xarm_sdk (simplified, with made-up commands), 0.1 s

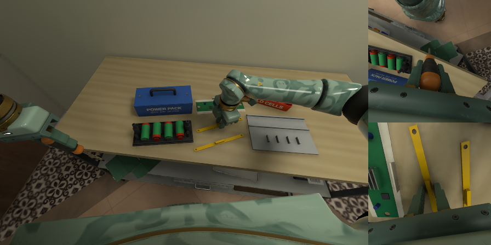R 447 -186 18, 0 -1 -100, -97 -22 0, 22. L 320 285 185, -1 -20 -98, 7 98 -20, 29. Base. Camera 142 -6 522, 54 -5 -84, -9 -100 0
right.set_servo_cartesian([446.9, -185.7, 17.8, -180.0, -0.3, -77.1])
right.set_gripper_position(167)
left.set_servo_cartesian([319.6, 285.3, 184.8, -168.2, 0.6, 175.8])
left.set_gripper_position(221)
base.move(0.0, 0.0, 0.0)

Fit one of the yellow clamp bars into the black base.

right.set_servo_cartesian([447.0, -185.7, 18.1, -179.9, -0.3, -77.1])
right.set_gripper_position(0)
left.set_servo_cartesian([319.7, 285.5, 185.1, -168.2, 0.6, 175.8])
left.set_gripper_position(0)
base.move(0.1, -0.1, 0.0)
